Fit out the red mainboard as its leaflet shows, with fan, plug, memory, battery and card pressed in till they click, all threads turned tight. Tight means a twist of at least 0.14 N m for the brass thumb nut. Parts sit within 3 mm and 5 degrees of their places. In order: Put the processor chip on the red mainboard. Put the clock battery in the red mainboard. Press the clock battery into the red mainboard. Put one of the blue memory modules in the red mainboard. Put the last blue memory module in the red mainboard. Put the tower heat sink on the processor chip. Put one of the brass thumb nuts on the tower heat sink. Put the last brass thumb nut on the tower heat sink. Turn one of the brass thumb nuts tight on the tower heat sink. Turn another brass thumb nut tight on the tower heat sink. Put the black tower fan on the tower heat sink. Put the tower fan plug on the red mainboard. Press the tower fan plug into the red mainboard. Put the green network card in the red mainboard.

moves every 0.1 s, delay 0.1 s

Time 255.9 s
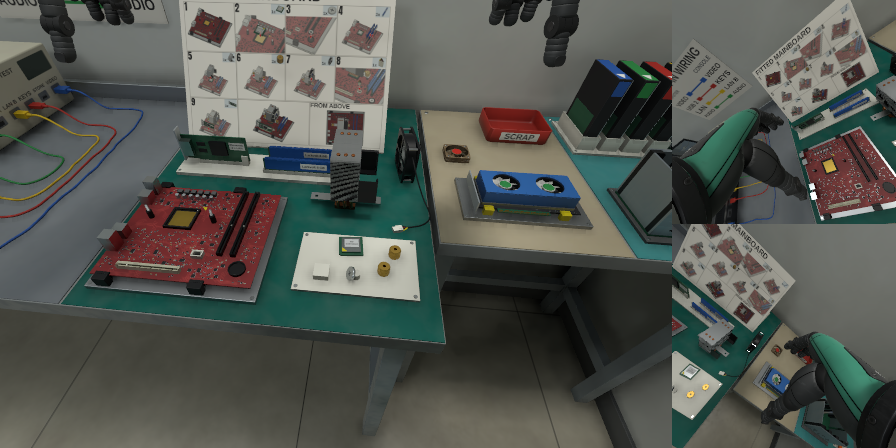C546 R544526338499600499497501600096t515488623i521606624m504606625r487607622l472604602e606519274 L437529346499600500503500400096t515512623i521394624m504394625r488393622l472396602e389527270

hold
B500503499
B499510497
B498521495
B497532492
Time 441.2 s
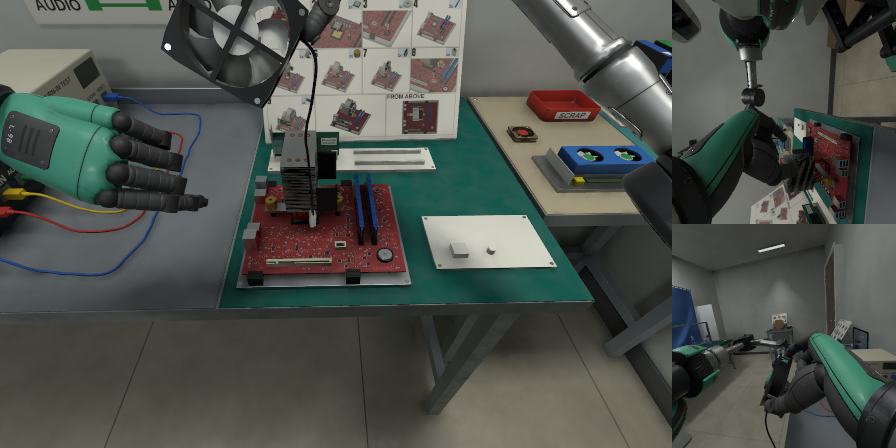C546 R485515325455549426416449517051t515500625i515588626m506545562r490543556l478542551e569540296 L460560317552569550424511564021t515478624i515428625m506456575r490460566l479461560e372530239

L523512505512532497500
L523509507510532493500e522508547
L523508509508531491500e526518547
L520506508506527491500e527523541
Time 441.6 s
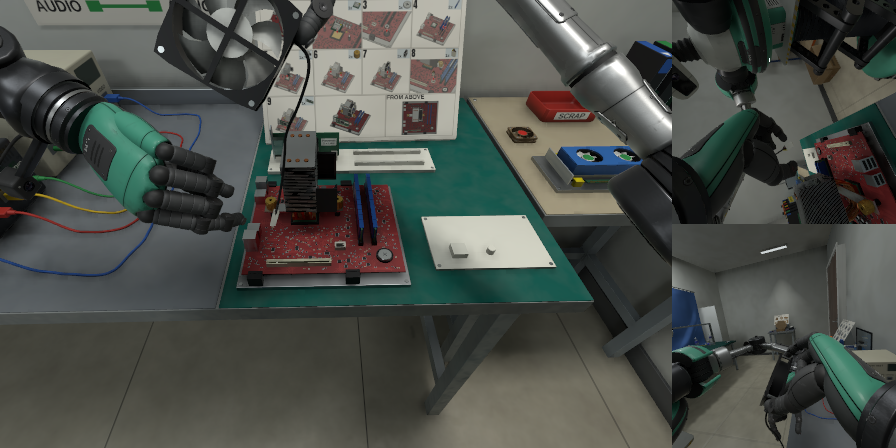C546 R485515325455549425416449516051t515500625i515588626m506545562r490543556l478542551e567541297 L470564318576557530462502593021t515478624i515428625m506456575r490460566l479461560e379532257

L515504506504520493500e524522531
L508502502502511496500
L503501500
hold
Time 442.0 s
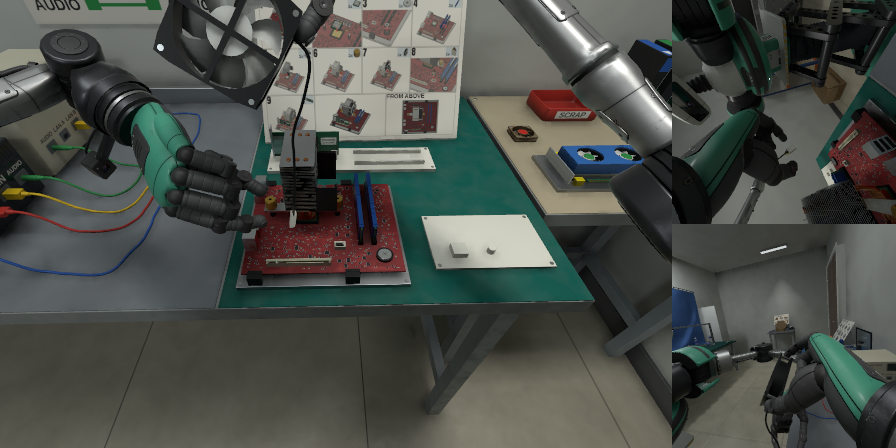C546 R485515325455549425416449517051t515500625i515588626m506545562r490543556l478542551e567541296 L476565320587549512487500599021t515478624i515428625m506456575r490460566l479461560e389540271

hold
hold
hold
hold
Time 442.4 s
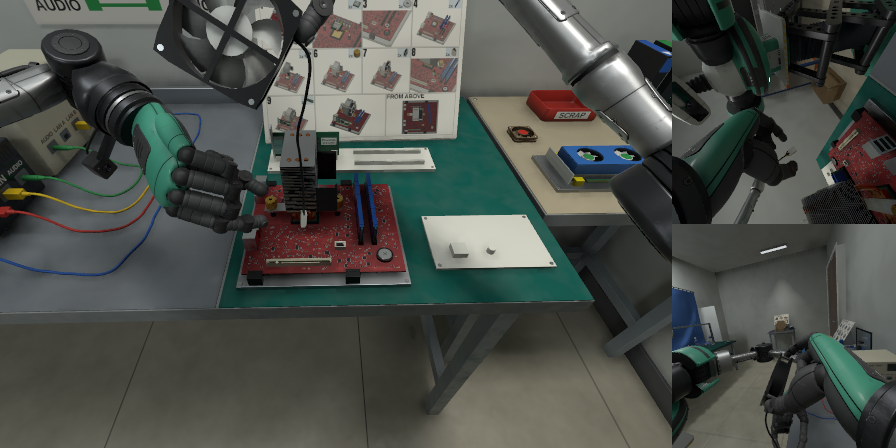C546 R485515325455549425416449517051t515500625i515588626m506545562r490543556l478542551e567541296 L476565320586549512487500599021t515478624i515428625m506456575r490460566l479461560e389540271

L499499499
hold
hold
hold
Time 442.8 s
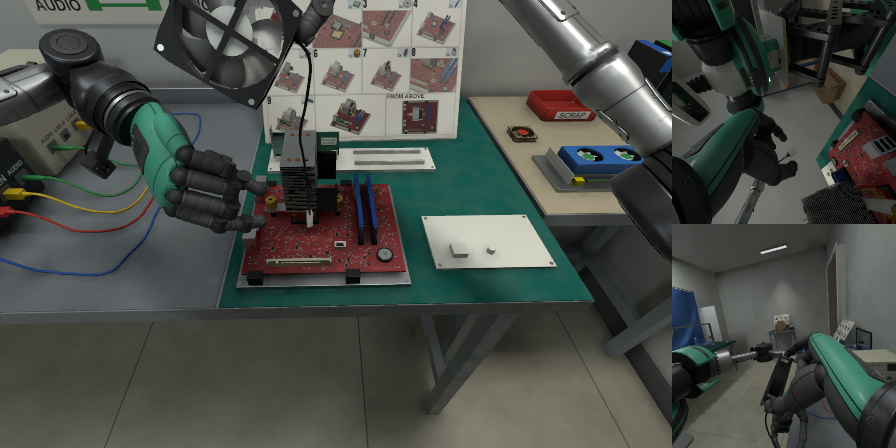C546 R485515325455549425416449517051t515500625i515588626m506545562r490543556l478542551e567541296 L476565320586549512486500599021t515478624i515428625m506456575r490460566l479461560e389540270

hold
hold
hold
hold
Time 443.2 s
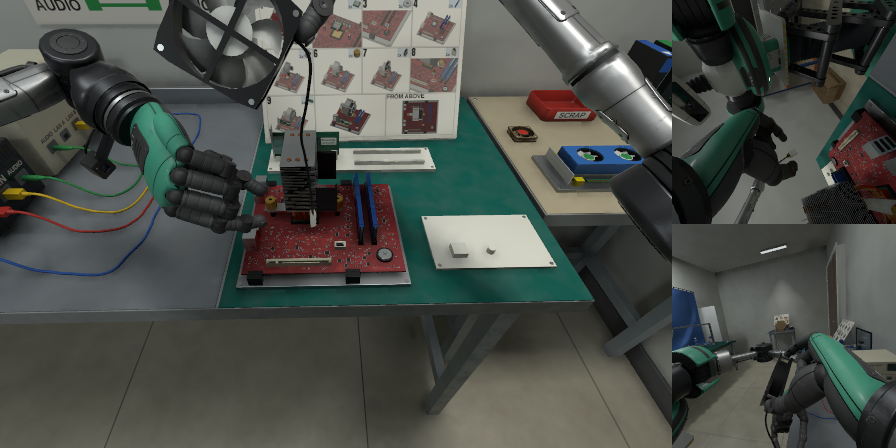C546 R485515325455549425416449517051t515500625i515588626m506545562r490543556l478542551e567541296 L476565320586549512486500599021t515478624i515428625m506456575r490460566l479461560e389540270

hold
hold
hold
L501500500499500500500
L509501500494501499500
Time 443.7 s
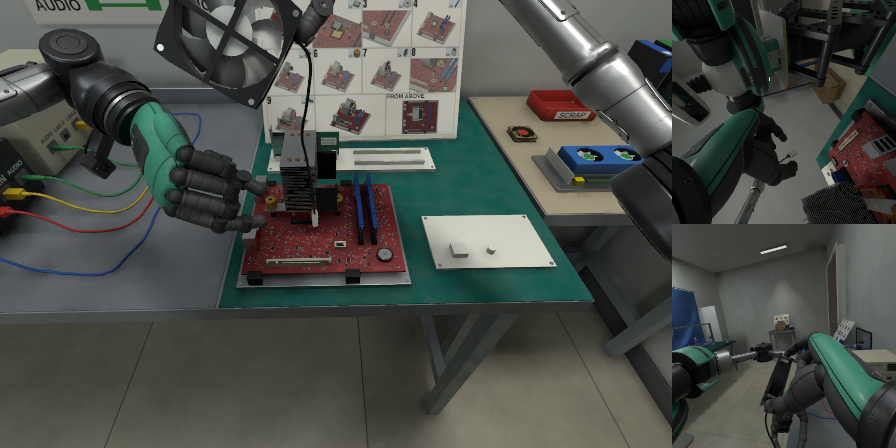C546 R485515325455549425416449517051t515500625i515588626m506545562r490543556l478542551e567541296 L476565320586549512486500599021t515478624i515428625m506456575r490460566l479461560e389540270

L518502499489501499500e514513513
L522502498487501499500e517519514
L522502498487501499500e518519513
L519502499488501499500e516515511
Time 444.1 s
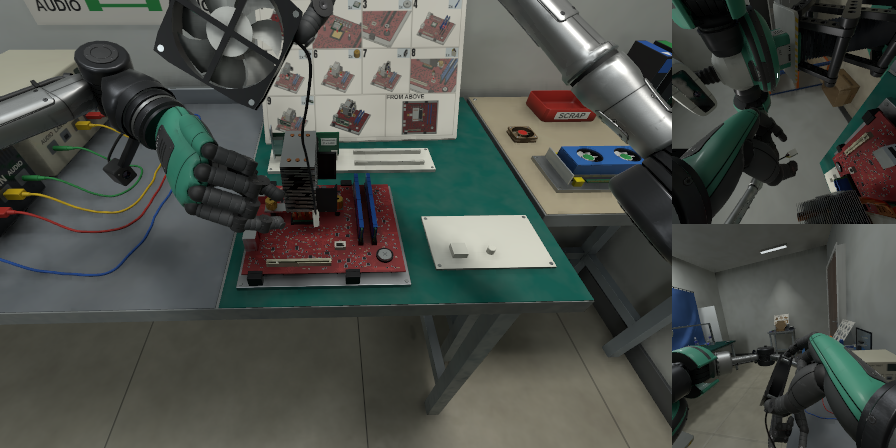C546 R485515325455549425416449517051t515500625i515588626m506545562r490543556l478542551e567541296 L483566319587549503488515598021t515478624i515428625m506456575r490460566l479461560e395547276

L514502499491501499500e512512508
L507501499495500499500
hold
hold
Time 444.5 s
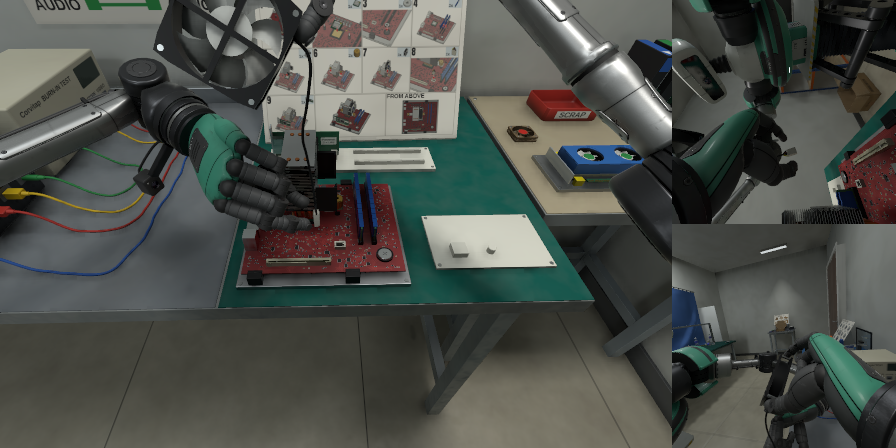C546 R485515324455549425416449517051t515500625i515588626m506545562r490543556l478542551e567541296 L488567318588548497489526596021t515478624i515428625m506456575r490460566l479461560e399549278

hold
hold
L508501499t500496500i500504500e505505502
L514501499e509510504
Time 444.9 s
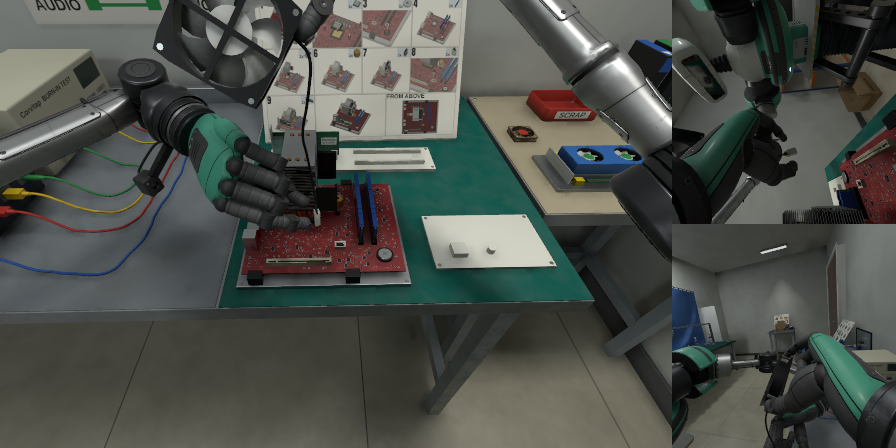C546 R485515324455549425416449517051t515500625i515588626m506545562r490543556l478542551e567541297 L488567319588548497489526596021t515478624i515428625m506456575r490460566l479461560e398549278

L511501498t500496500i500504500
L504500499t500496500i500504500
Li500504500
Lt500497500i500504500
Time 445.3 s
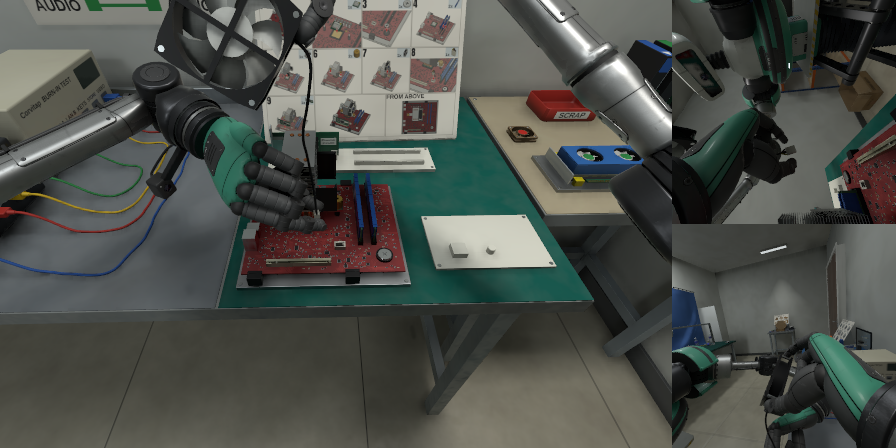C546 R485515325455549425416449517051t515500625i515588626m506545562r490543556l478542551e567541296 L492567318588548497489527596014t515473624i516433625m506456574r490460566l479461560e401552279

Lt500497500i500504500
Lt500497500i500504500
Lt500497500i500505500
Lt499497500i500505500
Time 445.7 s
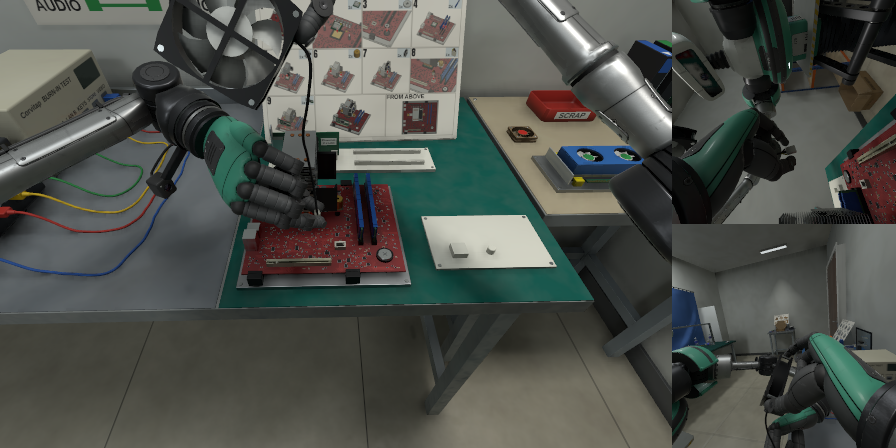C546 R485515325455549425416449517051t515500625i515588626m506545562r490543556l478542551e567541296 L492567318588548497489526596008t515470624i516438625m506456574r490460566l479461560e401552279

Lt499497500i500505500
Lt500496500i501505500
Lt500496500i501505500
Lt500498499i500503499r500500499
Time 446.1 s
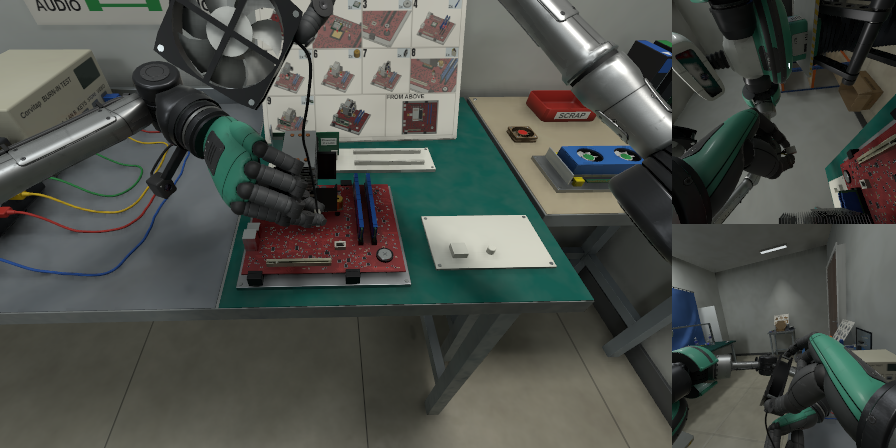C546 R485515325455549425416449517051t515500625i515588626m506545562r490543556l478542551e567541296 L492567318588548497489526596002t515467624i516443626m506456574r490460566l479461560e401552279

Lt501494498i501507497m500500498r500500498l500500498
Lt501490497i501510496m500500497r500500497l501500497
R500499499500501499500 Lm500500497r500500497
R501499500500505497500e507504498 L501499499501495501500t501490497m500500497r500500497l501500497e494505494
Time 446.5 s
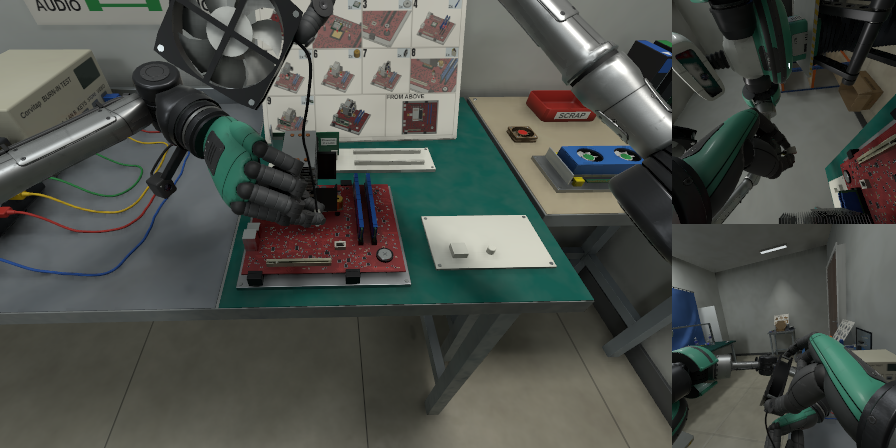C546 R485515325455549425416449517051t515500625i515588626m506545562r490543556l478542551e567541296 L492567318588548497489526596001t515466624i516445625m506456573r490460564l479461558e401552279

R503499501500510494500 L501497498501489502500m500500497r500500497e488509487
R506501503500515492500e523504494 L500495497502485502500m500500497r500500497l500500498
R508503504500518490500 L501494497503484502500m500500497r500500497l500500498e481506480
R510507507500520489500 L502499498503482502500
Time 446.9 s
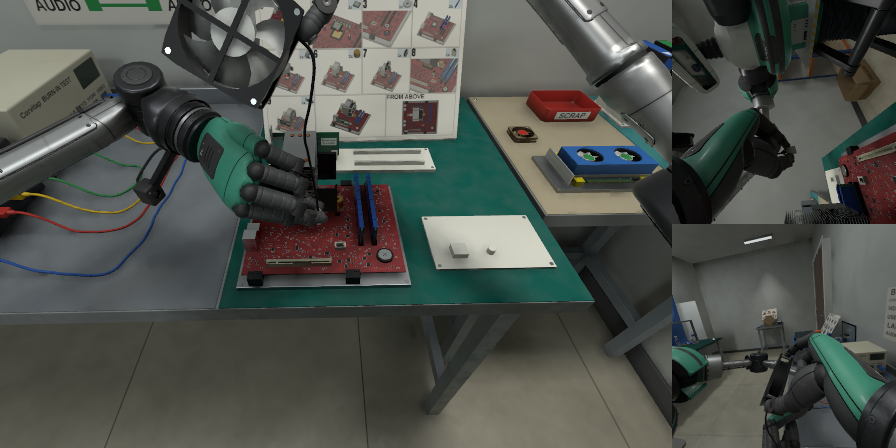C546 R486516325450553431415456528051t515500625i515588626m506545562r490543556l478542551e573542295 L492567318586550510475524594000t515465624i516444625m506456569r491460561l479461555e396554274

R511509509500522487500 L503505499502480502500m500500497r499499497l500499498
R511512511500523486500 L504509500503478503500
R511512512500524486500 L506511501503477503500m500500497l500499498
R511513512500525486500 L507513503503476503500
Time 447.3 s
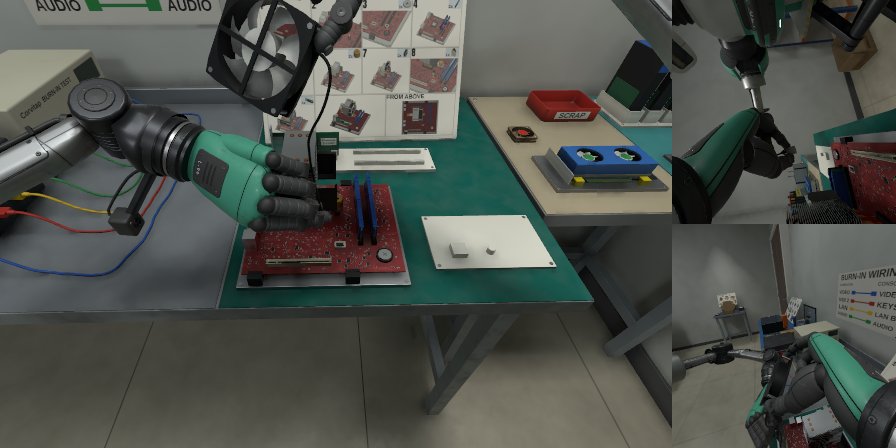C546 R489520330442563448421472555051t515500625i515588626m506545562r490543556l478542551e586540290 L493568319577552536448519583000t515465624i516444625m506456566r490460558l479460553e388555266

R511515513500525485500 L508515505503475504500m500499498r500499499l500499499
R510516514500525485500 L508516505504476504500e491486493
R509515514500524486500e510477492 L508515505504477503500
R507512512500520488500 L507512505503480503500m500500499r500498499
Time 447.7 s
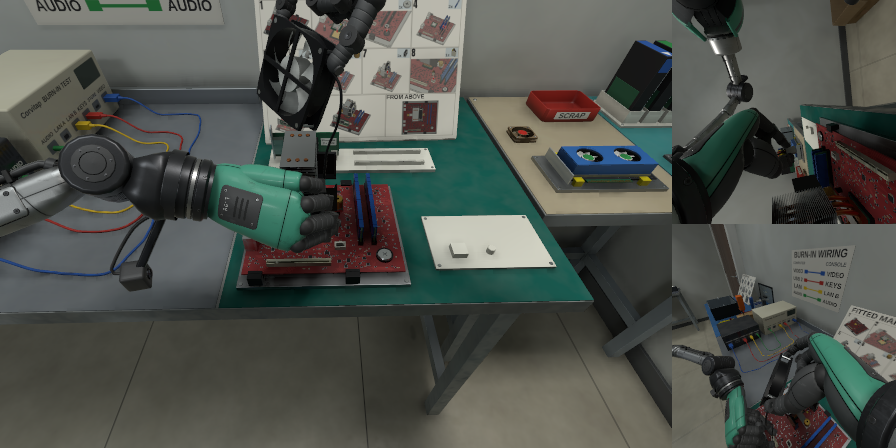C546 R494527336442575470442487580051t515500625i515588626m506545562r490543556l478542551e595533285 L496574322556553563421511561001t515465624i516444625m507455563r490459557l478459551e383552260

R505510509500515491500 L507509503502484502500
R505510508499513492500 L507510502502486502500
R505510509499515491500 L507511503502485503500e509526504
R505511510500517490500 L508511506503482503500e516541504
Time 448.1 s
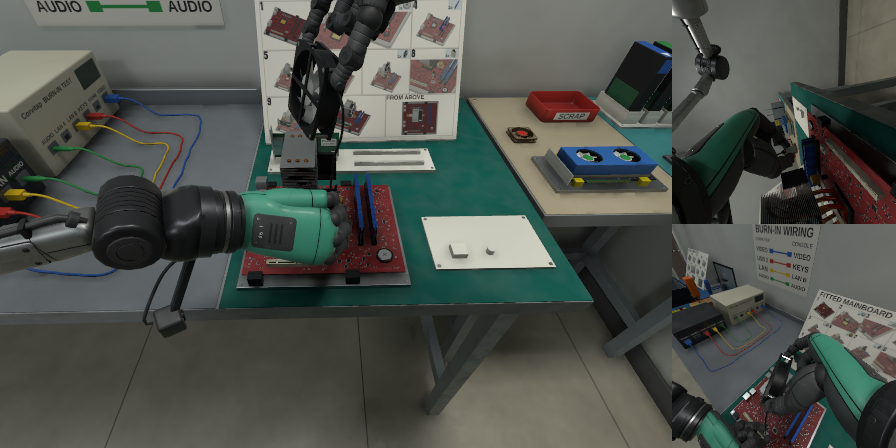C546 R496533341448583483462496593051t515500625i515588626m506545562r490543556l478542551e596527284 L498579324537552577408506539001t515465624i516444625m507455563r490457556l478459551e384548263

R504511510500517490500 L507510507503480502500e520543505
R504510509500515490500 L507509507504480502500
R503508507500513491500 L506507505503482503500
R501504505500511493500 L504504504503485503500
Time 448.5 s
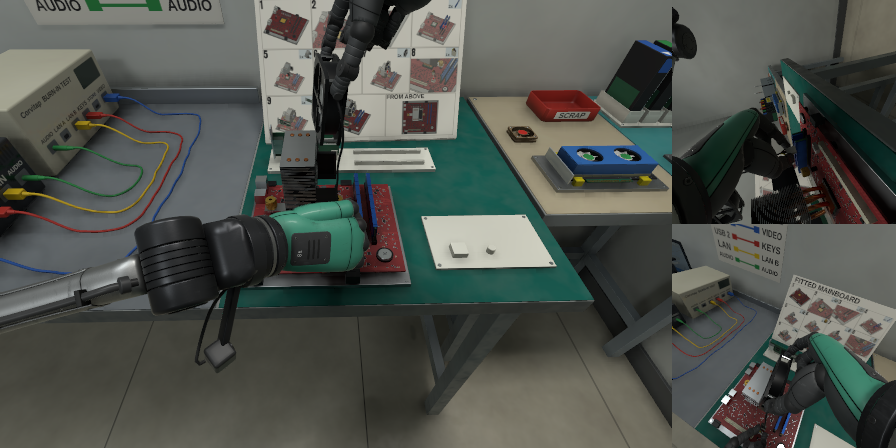C546 R499538346457590493485500599051t515500625i515588626m506545562r490543556l478542551e593521285 L501583327513550586401502514001t515465624i516444625m507455563r490457556l478459551e391564265

R501502502500508495500 L502503502502489502500
R500501500
hold
hold
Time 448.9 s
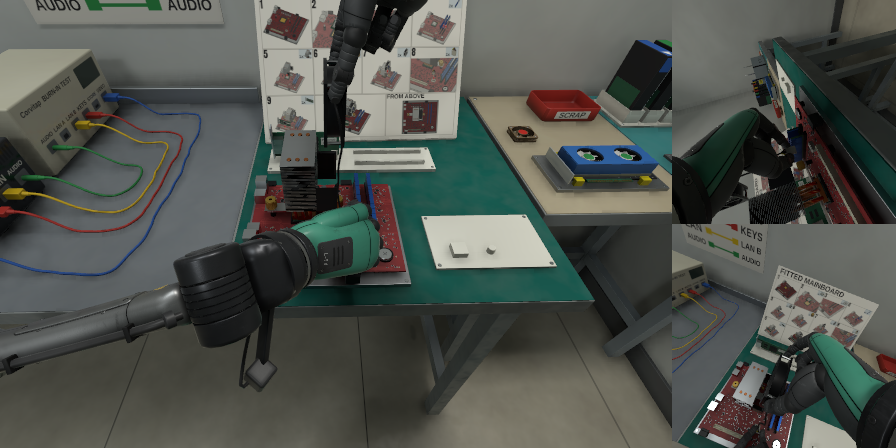C546 R499540347464593498497501600051t515500625i515588626m506545562r490543556l478542551e590519286 L501584328498548588400500498001t515465624i516444625m507455563r490457556l478459551e398571267

hold
hold
hold
R499499499
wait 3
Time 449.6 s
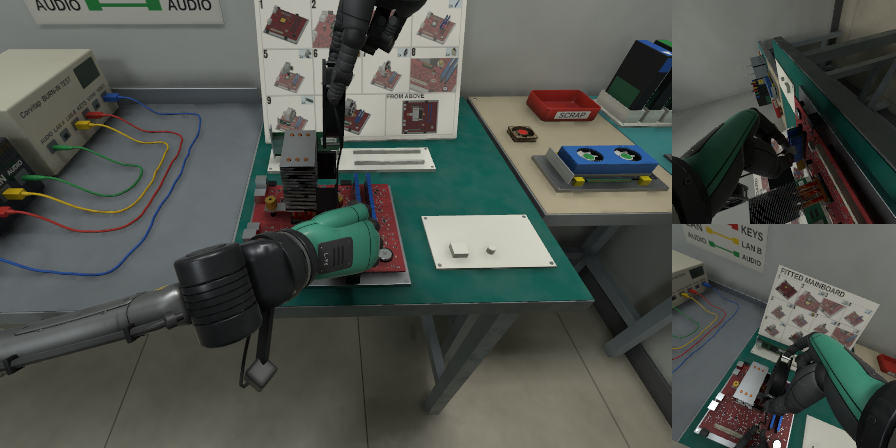C546 R499540347464593498497501600051t515500625i515588626m506545562r490543556l478542551e590519286 L501585328498548588400499498001t515465624i516444625m507455563r490457556l478459551e398571267

R498510500502501499500
R496520500504501499500
R495525500504500500500e503508500
R496522500503500500500e504506499
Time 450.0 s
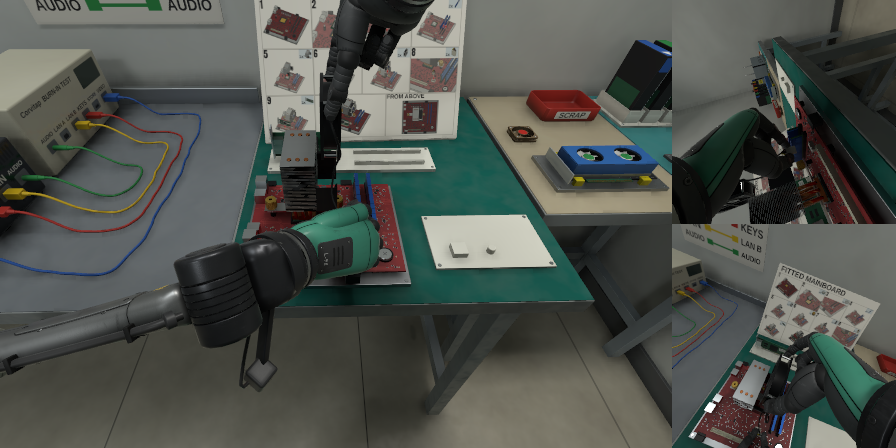C546 R498546348465594501497498600051t515500625i515588626m506545562r490543556l478542551e590520287 L501585328498548588400499498001t515465624i516444625m507455563r490457556l478459551e398571267

R496519499502500500500e502505500
R496515498
R497510499501500500500
R499506499
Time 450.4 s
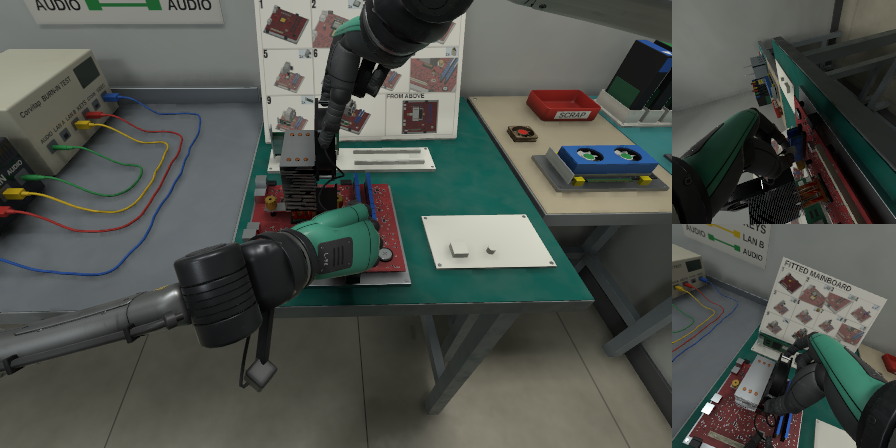C546 R496553347465593504497495600051t515500625i515588626m506545562r490543556l478542551e591523287 L501585328498548588400499498001t515465624i516444625m507455563r490457556l478459551e398571266

hold
R500500497
R500499496
R500500497
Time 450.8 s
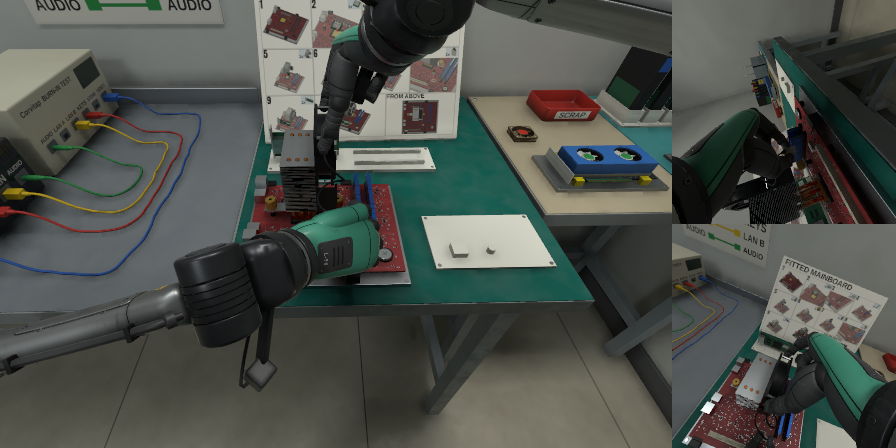C546 R496554347464593504498494600051t515501625i515589626m506545562r490543556l478542551e591524287 L501584328498548588400499498001t515465624i516444625m507455563r490457556l478459551e398571266

R499501499498500500500
R499501501496500499500
R499502502495500499500
R498503503495500499500
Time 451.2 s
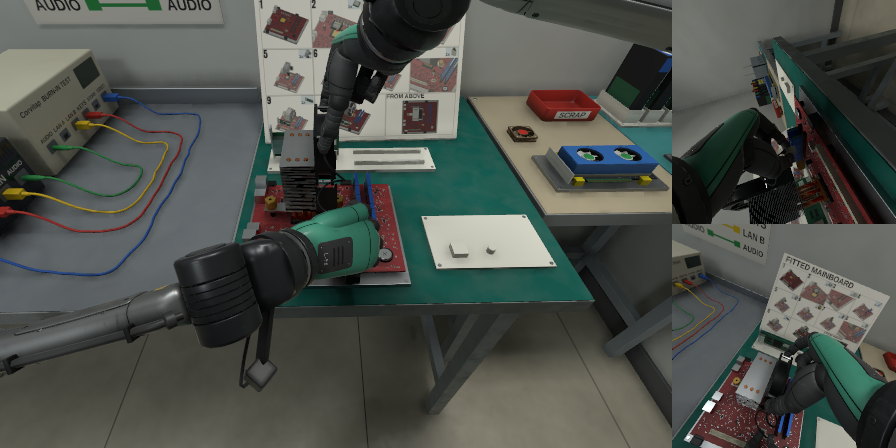C546 R496555347465594502498497600051t515501625i515589625m506545562r490543556l478542551e591523287 L501585328498548588400499498001t515465624i516444625m507455563r490457556l478459551e398571266

R498504502496500499500
R499505501498500498500
R499505500
hold
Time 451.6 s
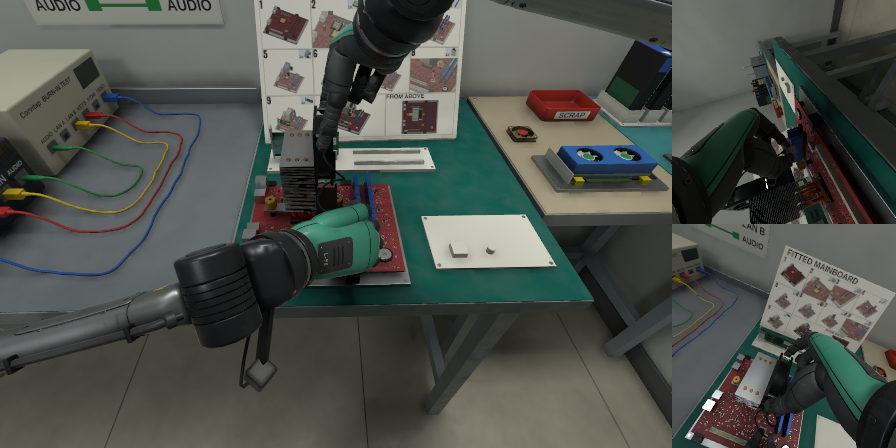C546 R496555348467594498498501600051t515501625i515589625m506545562r490543556l478542551e588523288 L501585328498548588400499498001t515465624i516444625m507455563r490457556l478459551e398571267

hold
hold
R500508499
R500516499
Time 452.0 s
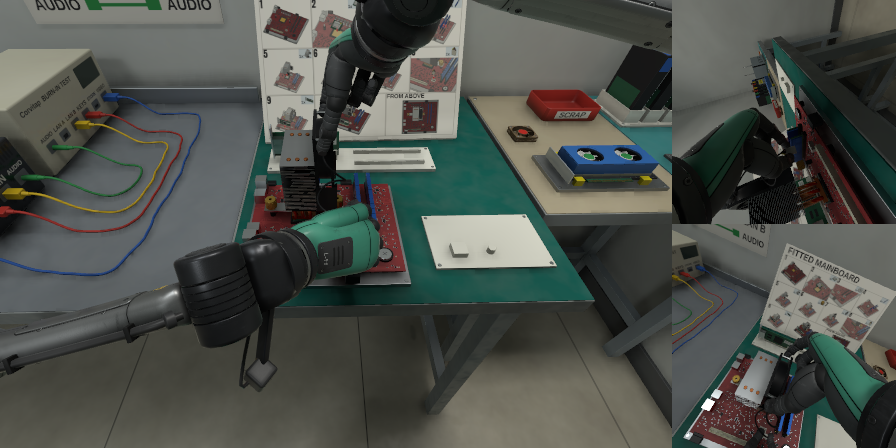C546 R495557348467594498498501600051t515501625i515589625m506545562r490543556l478542551e588524288 L501584328498548588400499498001t515465624i516444625m507455563r490457556l478459551e398571266

R501519499
R500517499
R500511499
hold
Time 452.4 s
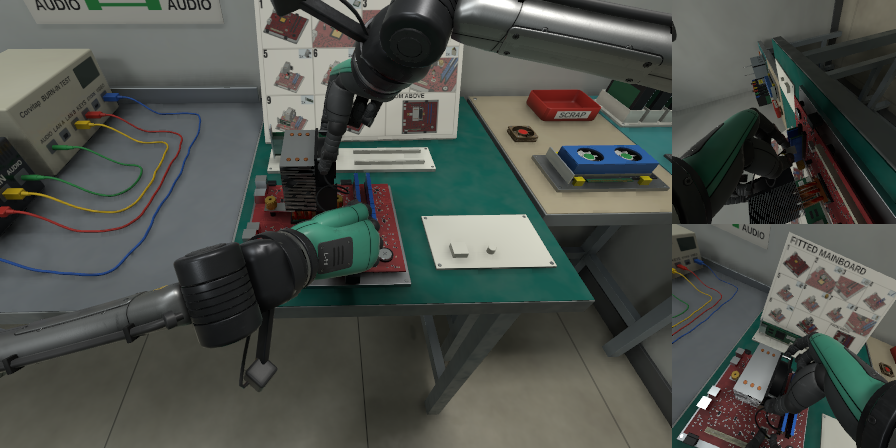C546 R496564348467594498498501600051t515501625i515589625m506545562r490543556l478542551e589527288 L501585328498548588400499498001t515465624i516444625m507455563r490457556l478459551e398571266

hold
hold
R500506500
R500511500
R500516499e500502500
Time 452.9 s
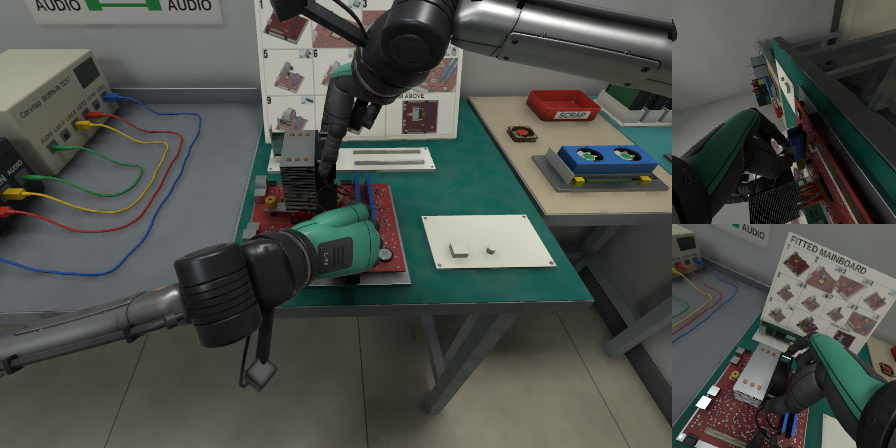C546 R496565348467594498498501600051t515501625i515589625m506545562r490543556l478542551e589528288 L501584328498548588400499498001t515465624i516444625m507455563r490457556l478459551e398571267

R499520499
R499522500
R498522500 Lt502491498
R498517500
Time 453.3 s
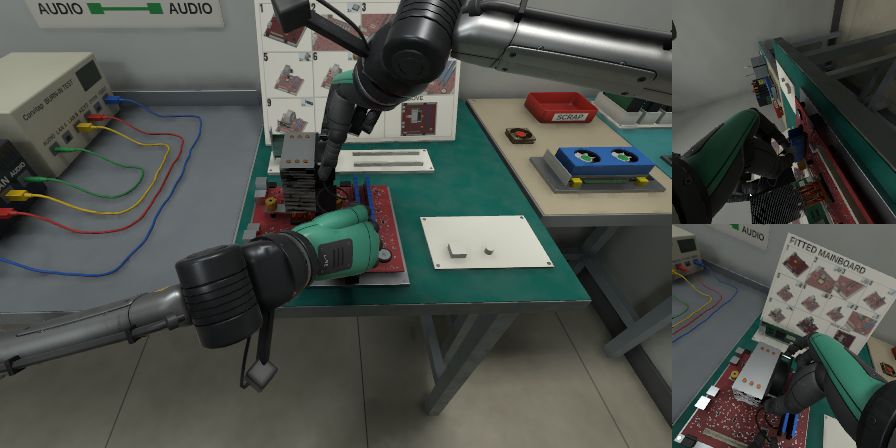C546 R496566349466594499498500600051t516500625i516589625m506545562r490543556l478542551e590528289 L501585329498547588400499498001t515465624i516444625m507455563r490457556l478459551e398572268

R499502503500500500500t501538496i503463494 L499501503
hold
R499503502
L500499500
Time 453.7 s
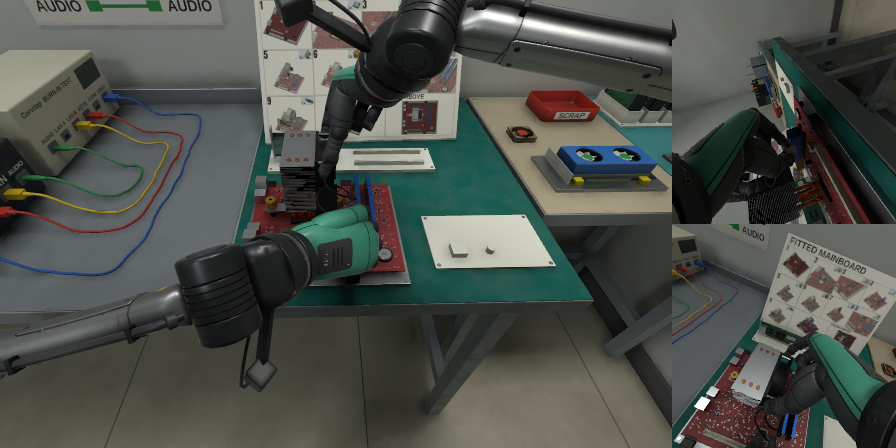C546 R496565349465594499498500600052t516499624i516587625m506545562r490543556l478542551e590528288 L501585328498548588400499498001t516466624i516444625m507455563r490457556l478459551e398571267

hold
R499502501
R498500501498500499500
R498498500497500498500
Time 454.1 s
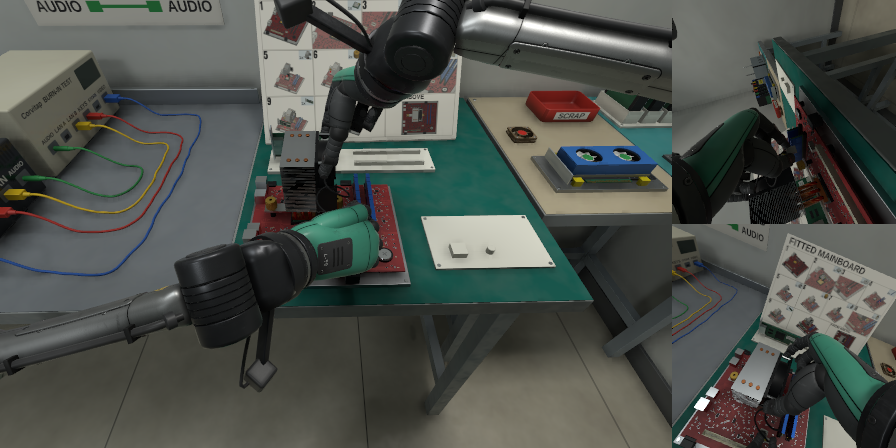C546 R496565349466594499498500600052t516499624i516587625m506545562r490543556l478542551e590528288 L501585328498548588400499498001t516466624i516444625m507455563r490457556l478459551e398571267

hold
hold
hold
Rt502538497i502465494m500500501
Rt501525501i501479500m500499504r500499502l500499501
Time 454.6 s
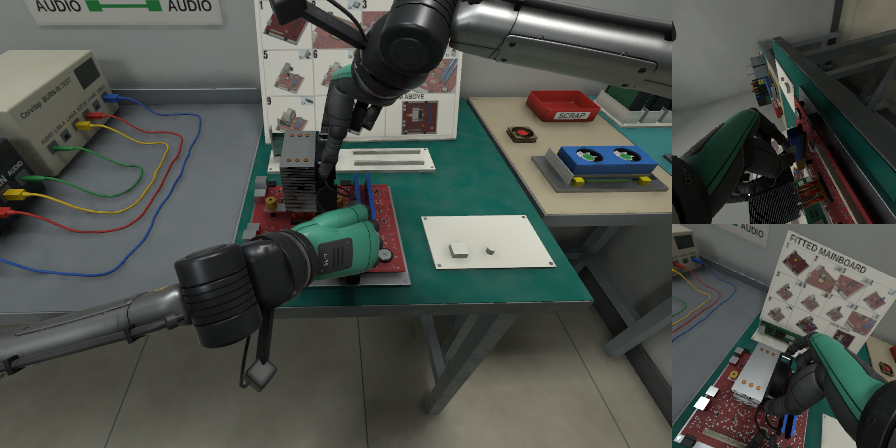C546 R496565349467594498498501600052t515499624i516587625m506545562r490543556l478542551e589527289 L501585328498548588400499498001t516466624i516444625m507455563r490457556l478459551e398571266

Rt500504502i499502502m500499508r500499503l501498505
Rt501493500i500514500m500501508r500499506l501498508
Rt501492499i500515498m500499508r500499505l501498506
Rt501492498m500499505l500499504 Lt501490497
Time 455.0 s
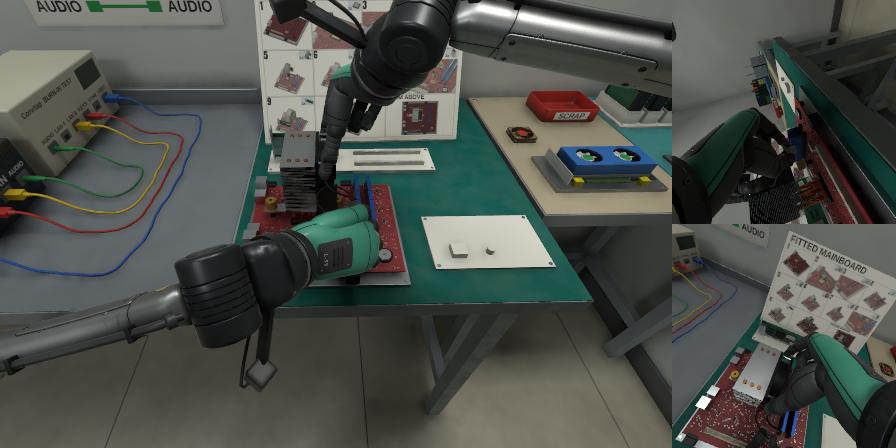C546 R496565348467594498498502600061t515495625i515597626m506545571r490541561l479540557e589527289 L501585328498548588400499498001t516466624i516444625m507455563r490457556l478459551e398571267

Rt500497499i500502499r500500502
Rr500500502
Rr500500502
R500500500t500501500r500500502
hold
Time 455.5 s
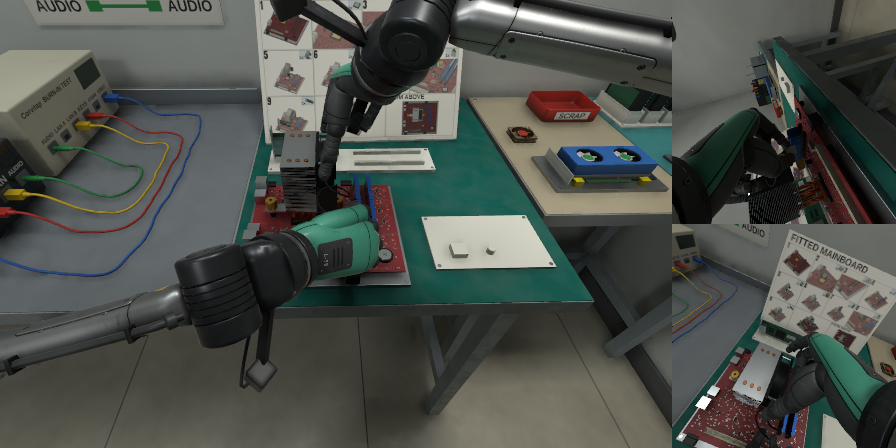C546 R496565349467594497498502600067t515491624i515602625m506543574r490541565l478539559e589527289 L501585328498548588400499498001t516465624i516444625m507455563r490457556l478459551e398571267

Rr500499501
hold
hold
hold
R501500500
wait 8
Lt500490497
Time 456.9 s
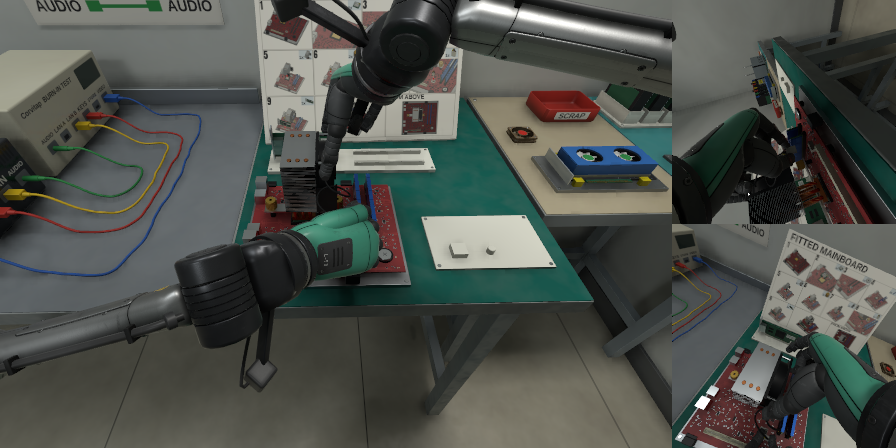C546 R496565349467594497498502600066t515492624i515602625m506543574r490540566l478539559e589527289 L501585328498548588400499498001t516465624i516444625m507455563r490457556l478459551e398571266

hold
hold
hold
hold
